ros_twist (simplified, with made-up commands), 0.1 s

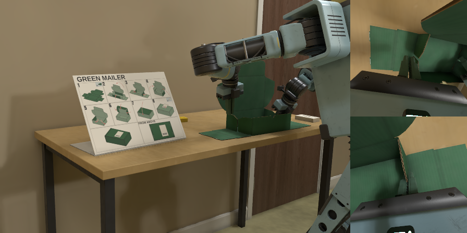R 488 -120 28, 57 1 -82, 2 -100 0, 2. L 480 175 100, 18 -20 -96, -4 -98 19, 5. Base. Camera -762 1293 379, 82 -55 -18, -55 -83 1

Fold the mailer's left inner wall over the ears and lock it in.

right_twist: {linear: {x: 0.000, y: 0.000, z: 0.000}, angular: {x: 0.02, y: 0.00, z: 0.00}}
right_gripper: {position: 0.000}
left_twist: {linear: {x: -0.017, y: 0.200, z: -0.016}, angular: {x: -0.58, y: 0.40, z: -0.08}}
left_gripper: {position: 0.000}
cmd_vel: {linear: {x: 0.000, y: 0.000}, angular: {z: 0.00}}
